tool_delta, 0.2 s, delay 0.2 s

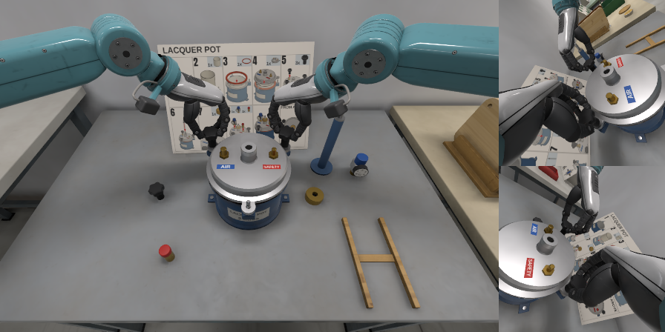R 82 332 378, 0 100 0, -76 1 64, 27, tips 16 26 124, 21 68 125, 4 68 125. L -86 333 380, 0 100 0, -86 0 -51, 25, tips 13 -25 124, 28 -64 125, 4 -66 124. Base. Head 0 50. Camera 1279, 0 77 64, 100 0 0

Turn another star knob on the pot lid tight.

R497502500499500581485t504538483i499475490m501486495 L501500500500500581485t508462484i493524489m501512495 B500500500
